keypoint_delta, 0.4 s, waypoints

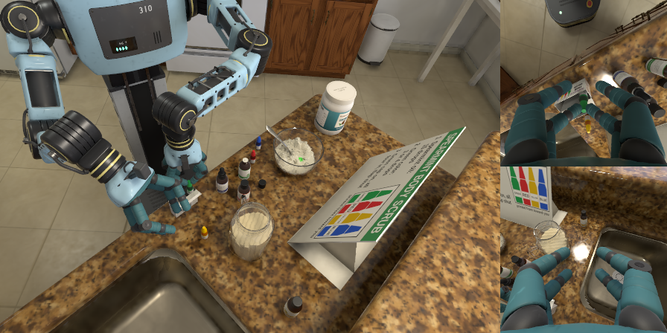R -111 546 280, 70 64 -31, -40 0 -92, 36, tips 19 -26 131, 19 26 131, -19 26 131, -19 -26 131. L -114 668 463, 2 100 1, 96 -2 27, 32, tips 19 24 131, 19 -24 131, -19 -10 127, -19 11 127. Base. Camera 1681, 6 80 60, 100 -7 0

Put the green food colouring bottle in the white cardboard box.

R500500500502500504499500496t500500500i500500500m500500500r500500500 L502522501495500499504500502i500500500m500510496r500491496 B500500500
